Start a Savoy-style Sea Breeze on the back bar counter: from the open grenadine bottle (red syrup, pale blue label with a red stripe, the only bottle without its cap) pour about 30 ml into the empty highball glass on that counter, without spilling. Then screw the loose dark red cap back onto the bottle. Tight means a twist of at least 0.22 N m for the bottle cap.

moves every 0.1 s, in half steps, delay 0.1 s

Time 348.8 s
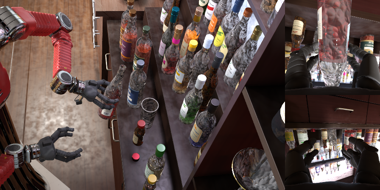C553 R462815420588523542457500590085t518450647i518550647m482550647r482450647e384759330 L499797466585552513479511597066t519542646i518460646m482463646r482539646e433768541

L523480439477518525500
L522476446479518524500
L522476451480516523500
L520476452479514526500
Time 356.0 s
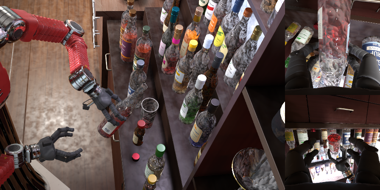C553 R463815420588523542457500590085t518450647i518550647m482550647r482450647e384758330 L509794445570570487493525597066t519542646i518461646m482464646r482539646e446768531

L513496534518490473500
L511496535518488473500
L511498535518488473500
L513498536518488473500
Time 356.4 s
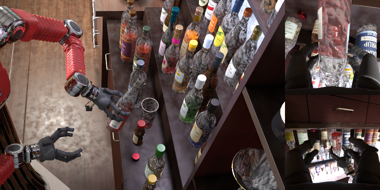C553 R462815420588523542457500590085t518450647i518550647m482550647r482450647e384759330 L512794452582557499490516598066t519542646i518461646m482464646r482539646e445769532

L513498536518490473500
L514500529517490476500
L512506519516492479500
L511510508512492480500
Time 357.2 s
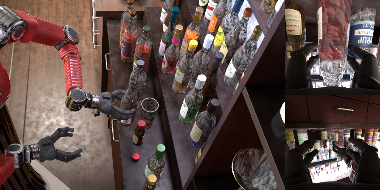C553 R463815420588523542457500590085t518450647i518550647m482550647r482450647e384759330 L518800460593531517482501598066t519542646i518461646m482464646r482539646e441774529

L497502499
hold
hold
hold
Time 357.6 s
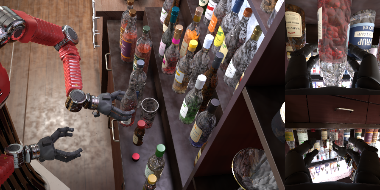C553 R462815420588523542457500590085t518450647i518550647m482550647r482450647e384759330 L517801459594531517482501598066t519542646i518461646m482464646r482539646e441775528

L498494501
hold
hold
hold
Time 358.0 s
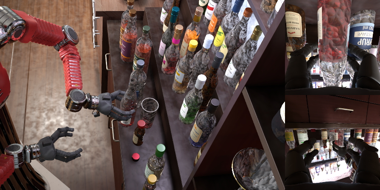C553 R462815420588523542457500590085t518450647i518550647m482550647r482450647e384759330 L517801459593531517482501598066t519542646i518461646m482464646r482539646e441775528

hold
hold
hold
hold
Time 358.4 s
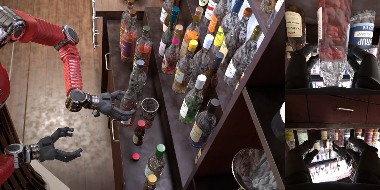C553 R462815420588523542457500590085t518450647i518550647m482550647r482450647e384759330 L517801459593531517482501598066t519542646i518461646m482464646r482539646e441775528

hold
L498496501t500469493i500543486m500541486r500457485
Lt500489499i500516498m500515498r500484498
Lt500501500i500500501m500500501r500500501
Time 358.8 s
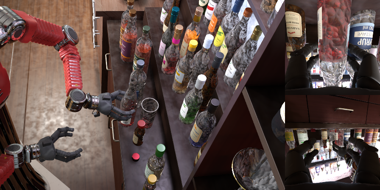C553 R462815420588523542457500590085t518450647i518550647m482550647r482450647e384759330 L517801459594531517482501598066t519542646i518460646m482463646r482539646e441775528

hold
Lt500501500i500500499m500500499r500500499
Li500500499m500500499r500500499
L498500501t500502500i500498500m500498500r500503500
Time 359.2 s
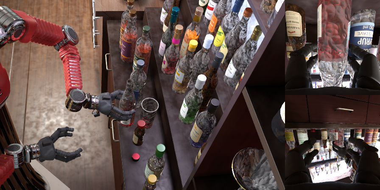C553 R462815420588523542457500590085t518450647i518550647m482550647r482450647e384759330 L517800459594531517482501598070t519544646i518458646m482461646r482540646e441775529

Lt500506500i500493500m500492500r500508500
Lt500506500i500492500m500489500r500509500
Li500494500m500491500
Lt500501500m500496500
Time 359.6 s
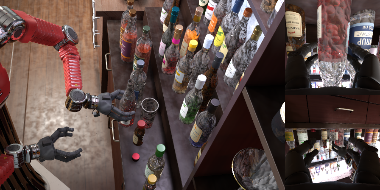C553 R462815420588523542457500590085t518450647i518550647m482550647r482450647e384759330 L517801459593531517482501598082t519550646i518452647m482453646r482548647e441775528

Lt500499500r500501500
L497498499t499500500m500499500r500501500
L486498498i500499500r500501500
L469500496499502498500t500501500
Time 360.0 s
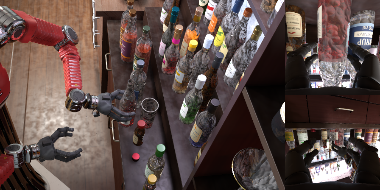C553 R462815420588523542457500590085t518450647i518550647m482550647r482450647e384759330 L517801459593531517482501598084t518550646i518450647m482451646r482550647e441775528

L442498491500504500500
L420496484497506504500t500498500i500502500m500503500r500498500
L426492472487510509500t500496500i500504500m500505500r500496500
L442494464475514517500t500487500i500517500m500518500r500483500
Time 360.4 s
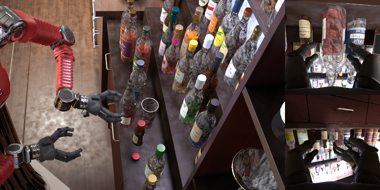C553 R462815420588523542457500590085t518450647i518550647m482550647r482450647e384759330 L504801457593533513486503599083t518550646i518450647m482451646r482549646e437776530

L470494463466516522500t500498500i500502500m500502500r500498500
L490494462461516524500t500498500i500501500m500502500r500498500e510474524
L498496461459516525500t500498500i500501500m500501500r500499500
L503496461459516525500t500494500i500506500m500505500r500495500
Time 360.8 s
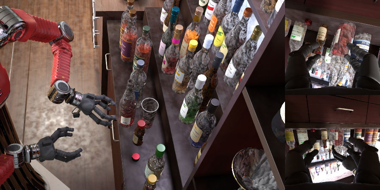C553 R462815420588523542457500590085t518450647i518550647m482550647r482450647e384759330 L498800448587549492494526596071t518544646i518457647m482458646r482543647e435774533

L503496461460516527500t500491500i500510500m500505500r500495500
L504498460463516530500t500495500i500505500m500506500r500494500
L512502453471512535500t500495500i500505500m500505500r500492500
L524506450478504540500t500495500i500505500m500505500r500494500
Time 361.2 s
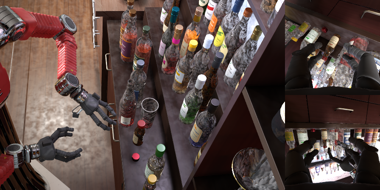C553 R462815420588523542457500590085t518450647i518550647m482550647r482450647e384759330 L498801439574560469496550587055t518535647i518465647m482465646r482536647e438768537

L537510448492498547500t500495500i500505500m500505500r500495500e557518440
L542514450507494546500t500495500i500505500m500505500r500495500
L543514452516492546500t500495500i500506500m500505500r500495500
L546514457520490544500t500495500i500505500m500505500r500495500
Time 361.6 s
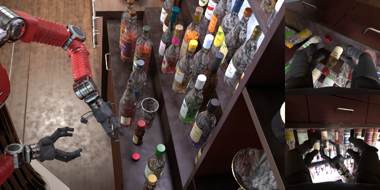C553 R462815420588523542457500590085t518450647i518550647m482550647r482450647e384759330 L506804428552579469478548585043t518529647i518470647m482470647r482529647e449771526

L547514461520486544500t500493499i500510498m500510498r500490498
L550512461519480542500t500484495i500523492m500523493r500477492
L551510463515476539500t500499500i500502500m500502500r500498500
L551510468514472538500t500505501i500493502m500493502r500507502
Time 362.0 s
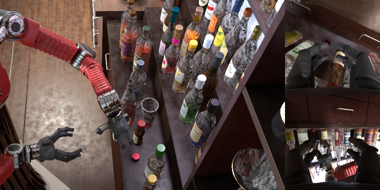C553 R462815420588523542457500590085t518450647i518550647m482550647r482450647e384759330 L515808420527595486456525586014t518517644i518486643m482486643r482514643e463773502

L551510472513470536500t500509503
L546508475511470530500t500504501
L536504482507476523500
L521502489504484513500
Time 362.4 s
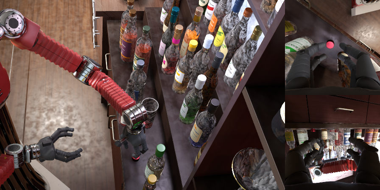C553 R462815420588523542457500590085t518450647i518550647m482550647r482450647e384759330 L525811413504600498435504576034t518525647i518476646m482475646r482524646e471769479

L508500498503492505500
hold
hold
hold
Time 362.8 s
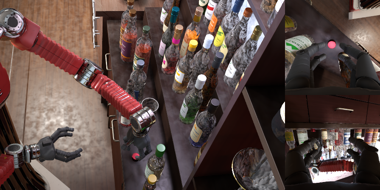C553 R462815420588523542457500590085t518450647i518550647m482550647r482450647e384759330 L526811413500600500431500572034t518525647i518475646m482475646r482525646e473766473

hold
hold
L501498502
hold
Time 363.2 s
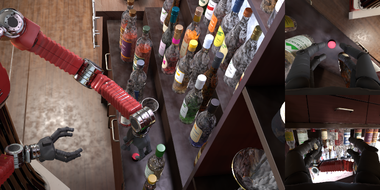C553 R462815420588523542457500590085t518450647i518550647m482550647r482450647e384759330 L526811413500600500431500573034t518525647i518475646m482475646r482525646e473766473

hold
hold
L498506501
L501518502500498500500
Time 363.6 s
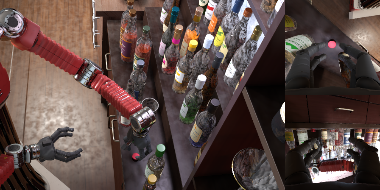C553 R462815420588523542457500590085t518450647i518550647m482550647r482450647e384759330 L527811413500600500431500573034t518525647i518475646m482475646r482525646e473766473

L501536502500496500500t500499500
L503548501500494500500t500498500i500501500m500501500r500499500
L501548502t500497499i500504499m500504499r500496499
L500540500t500492498i500512497m500512497r500488497
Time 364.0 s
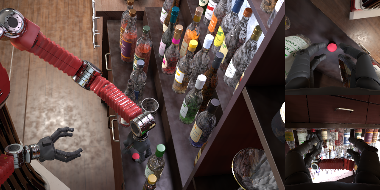C553 R462815420588523542457500590085t518450647i518550647m482550647r482450647e384759330 L527821413500600500429500570031t518523646i518476646m482476646r482524646e471768472

L497528499t501500500i500501500m500500501r500500501
L498516501t500502501m500498501r500503501
L500506500
hold
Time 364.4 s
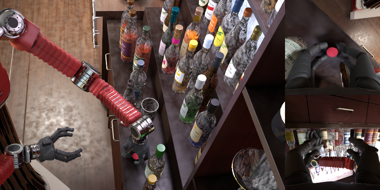C553 R462815420588523542457500590085t518450647i518550647m482550647r482450647e384759330 L527826413500600500429500570028t519523646i518479646m482478646r482522646e470769472

hold
L499496503t500498500i500501500m500501500r500499500
Lt500495500i500504500m500505500r500495500
Lt500492500i500508500m500508500r500492500
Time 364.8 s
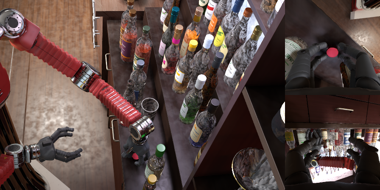C553 R462815420588523542457500590085t518450647i518550647m482550647r482450647e384759330 L527826413500600500429500570028t518522647i518478646m482478646r482523646e470769472

Lt500495500i500509500m500506500r500490500
Lt500495500i500504500m500505500r500495500
Lt500498500m500502500
Lt500491496i500511495m500512495r500489495
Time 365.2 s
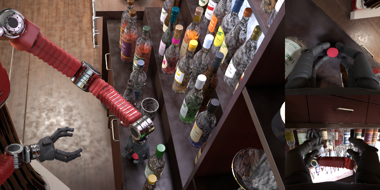C553 R462815420588523542457500590085t518450647i518550647m482550647r482450647e384759330 L527826413500600500429500570013t518515647i518486646m482485646r482514646e470770472

Lt500481491i500527486m500527486r500473486
Lt500473485i500537477m500537477r500464477
Lt500477487i500533479m500532480r500467479
Lt498479488i500532481m500522487r500473484
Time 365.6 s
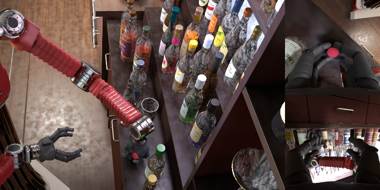C553 R462815420588523542457500590085t518450647i518550647m482550647r482450647e384759330 L527826413500600500429500570004t520509645i518489644m482496642r482507643e470770472

Lt497482490i500530483m500513493r500479488
Lt497485492i500527486m500509495r500483491
L497496499500498500500t497488494i500523489m500505498r500487494
L495488498500494500500t497489495i501521490m501503499r501489495
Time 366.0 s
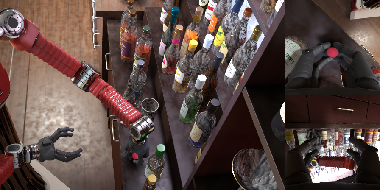C553 R462815420588523542457500590085t518450647i518550647m482550647r482450647e384759330 L527826413500600500429500570005t521509644i518488645m482499642r482505643e470770472

L490474494500486500500t497490496i501520491m501501500r501491496
L485452488500472500500t497491496i501518492m501500500r501493497
L477434480500460500500t497492496i501516493m501497501r501495498
L471414479500450500500t498493497i501514494m501495502r501498499
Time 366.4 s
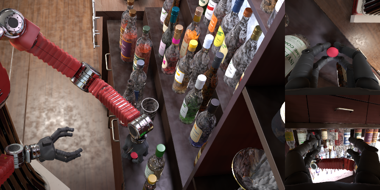C553 R462815420588523542457500590085t518450647i518550647m482550647r482450647e384759330 L525819411500600500419500559006t520510645i518488645m482498642r482505643e470770471

L468404485500444500500t498495498i501512495m501494503r501500500
L472396494500440500500i501512495m501494502r501501500e513484498
R499496503t500501500 L476392505500438500500i501511495m501494502r501501500e537456524
R504486503500498500500 L482388522500438500500i501511495m501494502r501501500e557426556
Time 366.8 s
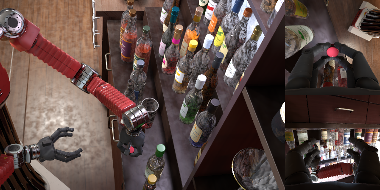C553 R462815419588523542457500590085t518450647i518550647m482550647r482450647e384759330 L519800408500600500402500522007t520511646i518488646m482496643r482506644e471769469

R508472507501496497500t500502500i500498500m500498500r500502500 L485386537501440502500t498495498i502510496m501494503r502502501e562406574
R517448512503494496500t500503500i500495500m500495500r500505500 L488386548499442503500t498495497i502511495m501495502r502501500e555398578
R524426517504492496500t500511500i500484500m500484500r500516500 L491386554499442503500t498494497i502512495m501495502r502501501e543396572
R536404522504492494500t500502500i500498500m500498500r500502500 L493386557499442503500i502512495m501495502r502501500e532396569
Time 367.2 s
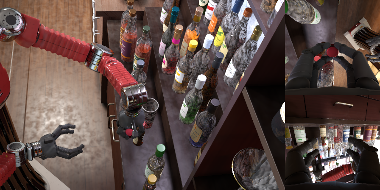C553 R465807421587521545454500589079t518452647i518547647m482547647r482453647e386756329 L517776416501600500402501480007t520511645i518488645m482496643r482506644e482751482

R540396527504490494500t500502500i500495500m500495500r500505500 L494386559499442503500t498492496i502515493m502497502r502498499e523396564
R545392531504488494500t500510499i500484498m500484498r500516498 L494386559498444501500t498491496i502517492m502499501r502496498e514400563
R548394534504488494500t500499500i500500499m500500499r500500499 L494386559500444500500t498490496i502517492m502499501r502496499e506398557
R550400537504488494500t500499500i500504500m500504500r500496500 L494390559501444502500i502518491m502499500r502495498e498400555
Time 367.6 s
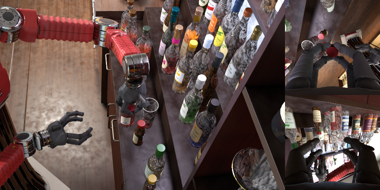C553 R474786427584516552448499585056t518462646i518534646m482534646r482466646e393743329 L516753428501600500418501442006t520510645i518488645m482496643r482506644e487730496

R556402539505488493500t500500501i500505501m500505501r500495501e521468510 L494390559499444503500i502517491m502499500r502496498e492400551
R556412541505490493500t500501500i500503500m500503500r500497500e531460527 L491398558498446501500t498491496i502516492m502498501r502498499e485408550
R555420542504492494500i500501500m500501500r500499500 L488406557500448500500t498493496i502515493m502497501r502500499e479414547
R555422542504492494500 L488414560500448500500i502514494m502497502r502500500e474424547
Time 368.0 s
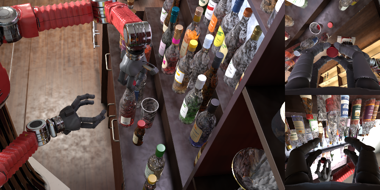C553 R488765436580509559440500580065t518459647i518540646m482540646r482460646e402730335 L514729441500600500452500412006t520510645i518488645m482496643r482505644e485705510

R552432541503492496500 L483428560501450502500i502515493m502497501r502500500e470436547
R554434540503492496500 L481434556500452500500t498490495i502518491m502499501r503496498e467444546
R555438542504492494500 L481438556500454500500t498487494i502522489m502502499r503492496e464448545
R547448539503494496500 L483448551500460500500i502522488m502503499r503491496e467456537
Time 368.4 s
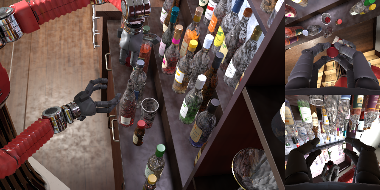C553 R498753444577506564436500577065t518459647i518540646m482540646r482460646e406726341 L511717452500600500481500402006t520510645i518488645m482496643r482506644e480695517

R535460529501496497500 L486460538500470500500t498487494i502523488m502503499r503491496e473466527
R520474517501498497500 L489476523500482500500i503523488m503503499r503492496e483478515
R507488505 L495488512501492502500i503522489m503502500r503493497
R503494501 Lt497488494i503521489m503501500r503494497
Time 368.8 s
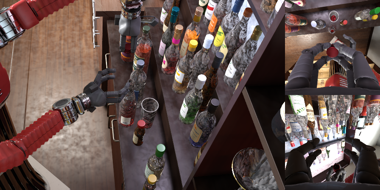C553 R504746449575504566434500575065t518459647i518540646m482540646r482460646e410725348 L509710459500600500501500400006t520510645i518488645m482496643r482505644e474688524

Li503521489m503500500r503494497
Lt497489495i503520490m503500500r503495498
Li503519490m503500500r503496498
Lt498490495i503519490m503500500r503496498
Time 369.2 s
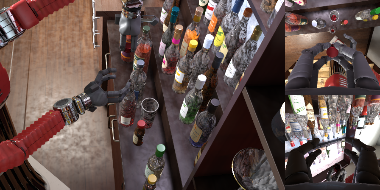C553 R505746449575504566434500575065t518459647i518540646m482540646r482460646e410725348 L509710459499600500501500400006t519510645i518488645m482496643r482505644e474688524

R496498502 L499496498i503519490m503500500r503497498
Li503519491m503499501r503497499
Li503519490m503499500r503497498
Lt498489495i503520490m503500500r503496498
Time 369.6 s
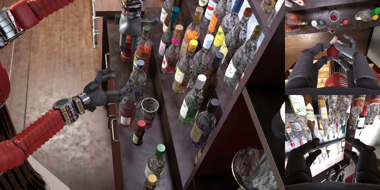C553 R504746449575504566434500575065t518459647i518540646m482540646r482460646e410725348 L509710459499600500501500400006t519510645i518488645m482496643r482505644e474688523

R498498501 Li503520490m503500500r504496498
Lt498488494i503521489m503501500r504495498
R498502501e496520497 L498502501i503521489m503501500r504495498
R498512501e494544496 L498512501i503521489m503501500r504495498e500514500
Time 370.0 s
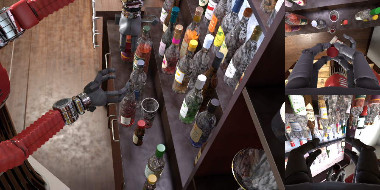C553 R504746449575504566434500575065t518459647i518540646m482540646r482460646e410725348 L509710459499600500501500400006t520510645i518488645m482496643r482505644e474688523

R498528501e494564496 L498528501i503521489m503501500r504495498e500528500
R500540500e495574498 L500540500i503521489m503501500r504495498e501542502
R498552501e493582499 L500550500i503521489m503500500r504495498e502550504
R500548500e496574500 L498548501i503520489m503500500r504496498e500546504
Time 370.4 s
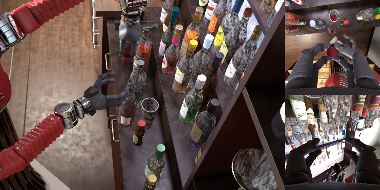C553 R504755449575504566434500575065t518459647i518540646m482540646r482460646e408741348 L509719459499600500500500400006t520510645i518488645m482496643r482505644e475696524

R498546501e497566499 L498546501i503520490m503500500r504496498e499546503
R498540501e499556498 L498542501t498489495i503520490m503500500r504496498e500546500
R498542501e499556498 L498542501i503520490m503500500r504497498e503546501
R498538501e501550497 L498538501i503520490m503500500r504497499e502542499
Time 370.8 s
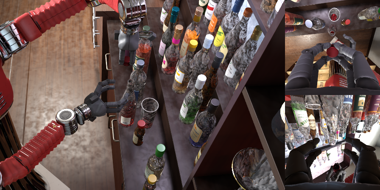C553 R505763449575504566434500575065t518459647i518540646m482540646r482460646e408751347 L509728459500600500500500400006t520510645i518488645m482496643r482505644e475703524

R498540501e501554497 L498540501i503520490m503500500r504497499e500542500
R498542501e502558499 L498542501i503520490m503500501r504496499e501546502
R498540501e502556499 L498540501i503520490m503500500r504496498e503544501
R499536503e501552497 L498536501i503519490m503499500r505497498e503542501
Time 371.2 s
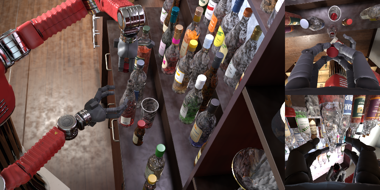C553 R504773449575503566434500575065t518459647i518540646m482540646r482460646e408762347 L509737459500600500501500400006t520510645i518488645m482496643r482505644e475712524

R498528501e503544496 L496528502t498490496i503518491m503499501r505498499e502538499
R498516501e504532496 L496516502i503518491m503499501r505498499e501528497
Re501514497 Lt498489495i503519490m503499500r505497499
L498496501t498490495i503518491m503499500r505498499
